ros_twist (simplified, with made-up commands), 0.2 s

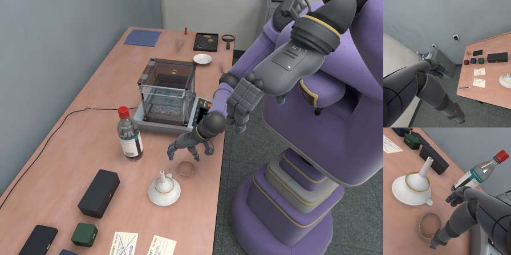R 522 -222 79, 0 0 -100, 72 -70 0, 82, tips 16 -8 105, 26 89 106, 7 89 106. L 552 59 538, 0 0 -100, -100 0 0, 83, tips 17 11 104, 26 -92 107, 7 -92 107. Camera 822 251 820, -39 -57 -72, -82 57 0

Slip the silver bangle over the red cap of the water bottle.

right_twist: {linear: {x: -0.008, y: 0.008, z: -0.117}, angular: {x: 0.01, y: 0.01, z: -0.57}}
right_gripper: {position: 0.081}
right_thumb: {thumb_x: 0.000, thumb_y: 0.000, thumb_z: 0.000}
right_index: {index_x: 0.000, index_y: 0.000, index_z: 0.000}
right_middle: {middle_x: 0.000, middle_y: 0.000, middle_z: 0.000}
left_twist: {linear: {x: 0.000, y: 0.000, z: 0.000}, angular: {x: 0.00, y: 0.00, z: 0.00}}
left_gripper: {position: 0.083}
left_thumb: {thumb_x: 0.000, thumb_y: 0.000, thumb_z: 0.000}
left_index: {index_x: 0.000, index_y: 0.000, index_z: 0.000}
left_middle: {middle_x: 0.000, middle_y: 0.000, middle_z: 0.000}
